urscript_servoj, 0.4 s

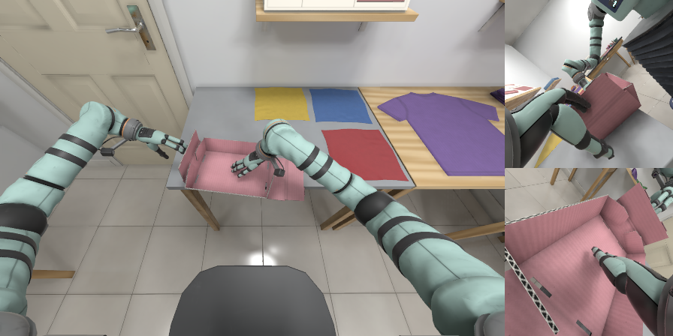R joints 54 22 -40 95 82 -102 7, 492 -14 771, 7 -23 -97, 16 96 -22, 25, tips 47 87 63, 23 121 81, 4 129 85. L joints 45 56 -22 78 152 -101 -49, 512 250 847, -3 -40 -91, 8 91 -40, 70, tips 13 4 105, 18 -78 106, 3 -78 105. Torso joints 178. Base. Head 0 45. Camera 180 2 1280, 54 0 -84, 0 -100 0
servoj([0.9494, 0.3913, -0.6934, 1.6643, 1.4305, -1.7781, 0.1231]) # right
rq_move(176) # right
set_thumb([0.047, 0.087, 0.063]) # right
set_index([0.023, 0.121, 0.081]) # right
set_middle([0.004, 0.129, 0.085]) # right
servoj([0.7794, 0.9755, -0.3836, 1.3604, 2.6525, -1.7654, -0.8562]) # left
rq_move(32) # left
set_thumb([0.013, 0.004, 0.105]) # left
set_index([0.018, -0.078, 0.106]) # left
set_middle([0.003, -0.078, 0.105]) # left
set_torso([0.178])
set_base([0.000, 0.000, 0.0000])
set_head([0.0015, 0.7868])

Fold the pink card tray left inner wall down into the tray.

servoj([0.9640, 0.3858, -0.7134, 1.6403, 1.4375, -1.8054, 0.1368]) # right
rq_move(223) # right
set_middle([0.007, 0.118, 0.096]) # right
servoj([0.7963, 0.9396, -0.3975, 1.3741, 2.6345, -1.7477, -0.8478]) # left
rq_move(34) # left
set_thumb([0.013, 0.001, 0.104]) # left
set_index([0.018, -0.081, 0.105]) # left
set_middle([0.003, -0.082, 0.105]) # left
set_base([0.000, 0.000, -0.0001])
